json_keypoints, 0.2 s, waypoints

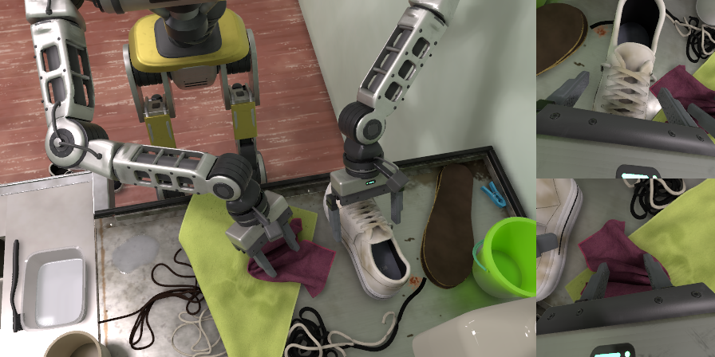R 558 102 917, 47 36 -81, 60 -80 0, 56. L 535 270 944, 57 6 -82, 11 -99 0, 110. Camera 795 -4 1741, -44 12 -89, 20 98 4
{"right": {"points": [501.8, 59.2, 1014.2, 535.2, 132.5, 917.4, 581.1, 71.9, 917.3]}, "left": {"points": [466.8, 262.0, 1042.3, 542.7, 205.1, 944.1, 528.1, 334.3, 944.1]}}

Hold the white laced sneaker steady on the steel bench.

{"right": {"points": [501.8, 59.2, 1009.2, 535.2, 132.5, 912.4, 581.1, 71.9, 912.2]}, "left": {"points": [466.9, 262.0, 1042.3, 542.8, 205.1, 944.2, 528.2, 334.3, 944.1]}}
